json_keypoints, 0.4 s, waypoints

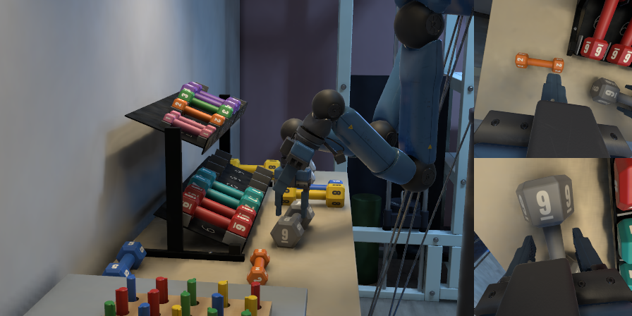R 394 157 79, 0 7 -100, 100 2 0, 60. L 366 401 212, 47 9 -88, 20 -98 0, 0. Base. Camera 14 1806 587, 30 -93 -21, -95 -31 0
{"right": {"points": [393.8, 148.2, 198.3, 353.7, 156.1, 78.5, 434.1, 157.7, 78.7]}, "left": {"points": [309.3, 389.9, 316.7, 367.9, 391.4, 211.5, 364.0, 411.1, 211.5]}, "base": [0.0, 0.0, 0.000]}

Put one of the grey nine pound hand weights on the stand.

{"right": {"points": [392.6, 158.2, 134.3, 352.1, 165.3, 14.6, 432.5, 166.6, 14.5]}, "left": {"points": [309.5, 390.1, 316.5, 368.1, 391.6, 211.3, 364.1, 411.2, 211.3]}, "base": [-0.1, 0.0, 0.000]}
